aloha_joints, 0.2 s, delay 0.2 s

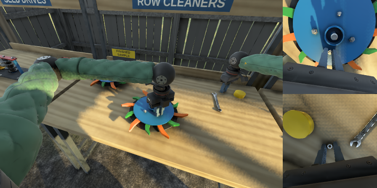R joints 97 37 -109 77 -81 76 -7, 938 -269 13, 0 0 -100, -71 70 0, 21. L joints 83 42 -85 130 86 -94 131, 565 80 67, 0 0 -100, 69 -72 0, 13. Torso joints 598. Base. Camera 146 26 518, 74 25 -63, 31 -95 0
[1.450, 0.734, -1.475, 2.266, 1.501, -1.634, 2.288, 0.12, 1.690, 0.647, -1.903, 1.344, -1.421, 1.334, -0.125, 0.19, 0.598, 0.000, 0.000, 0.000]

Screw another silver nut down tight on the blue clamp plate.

[1.452, 0.734, -1.488, 2.268, 1.491, -1.626, 1.587, 0.00, 1.686, 0.646, -1.904, 1.343, -1.422, 1.330, -0.125, 0.19, 0.602, 0.000, 0.000, 0.000]
